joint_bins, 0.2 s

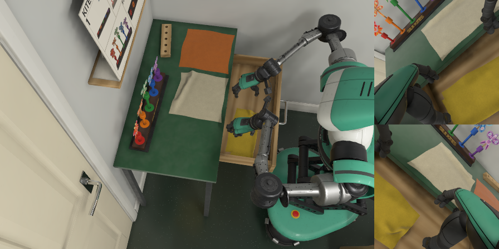R joints 53 81 -46 135 56 -68 50, 449 -247 799, -10 -1 -99, 99 9 -10, 75, tips 15 2 124, 24 92 125, 6 92 125, -10 40 66, -21 39 60. L joints 112 20 -104 116 58 -78 96, 451 -51 800, -9 2 -100, -99 12 9, 75, tips 15 -2 124, 24 -92 126, 6 -92 125, -10 -40 66, -22 -39 59. Torso joints 147. Base. Camera 542 682 2293, 9 -44 -89, -99 -17 -2

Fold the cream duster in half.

144 124 117 112 132 134 117 198 128 128 128 128 128 128 128 128 128 128 128 128 128 128 128 130 119 128 109 130 133 120 199 128 128 128 128 128 128 128 128 128 128 128 128 128 128 128 128 128 128 128
